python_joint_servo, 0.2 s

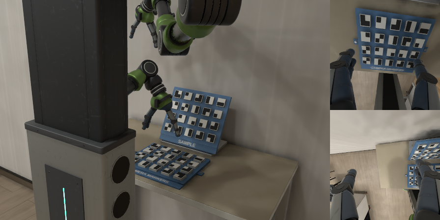R joints -42 63 60 27 -79 135, 619 331 456, 21 17 -96, -1 -98 -17, 126, tips 0 -75 145, 12 74 146, -12 74 146. L joints -10 -7 121 40 -101 114, 401 94 142, 0 -1 -100, 1 -100 1, 126, tips 0 75 145, 12 -74 147, -12 -74 147. Torso joints 715. Base. Camera -629 -540 632, 81 49 -32, 52 -85 3
right.servo_j([-0.737, 1.104, 1.053, 0.475, -1.382, 2.362])
right.gripper.move(0.126)
right.move_thumb(0.000, -0.075, 0.145)
right.move_index(0.012, 0.074, 0.146)
right.move_middle(-0.012, 0.074, 0.146)
left.servo_j([-0.179, -0.115, 2.110, 0.703, -1.771, 1.985])
left.gripper.move(0.126)
left.move_thumb(0.000, 0.075, 0.145)
left.move_index(0.012, -0.074, 0.147)
left.move_middle(-0.012, -0.074, 0.147)
torso.move(0.715)
base.move(0.000, 0.000, 0.000)

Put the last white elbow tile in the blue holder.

right.servo_j([-0.736, 1.104, 1.052, 0.476, -1.382, 2.361])
right.move_index(0.012, 0.074, 0.147)
left.servo_j([-0.169, -0.120, 2.116, 0.696, -1.777, 1.982])
